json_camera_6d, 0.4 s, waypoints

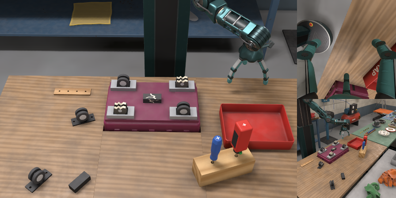R 399 -101 1537, 3 72 70, -10 70 -71, 144, tips 0 -80 153, 69 40 153, -69 40 153. Base. Camera 1096, -1 -70 -72
{"arm": {"position": [0.399, -0.101, 1.537], "rotation": [0.995, 0.047, -0.089, -0.096, 0.695, -0.712], "gripper": 0.144, "thumb": [0.000, -0.080, 0.153], "index": [0.069, 0.040, 0.153], "middle": [-0.069, 0.040, 0.153]}, "base": [0.000, 0.000, 0.000]}

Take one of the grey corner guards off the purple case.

{"arm": {"position": [0.400, -0.075, 1.509], "rotation": [0.983, -0.181, -0.014, 0.091, 0.560, -0.824], "gripper": 0.112, "thumb": [0.000, -0.067, 0.153], "index": [0.053, 0.031, 0.153], "middle": [-0.053, 0.031, 0.153]}, "base": [0.000, 0.000, 0.000]}
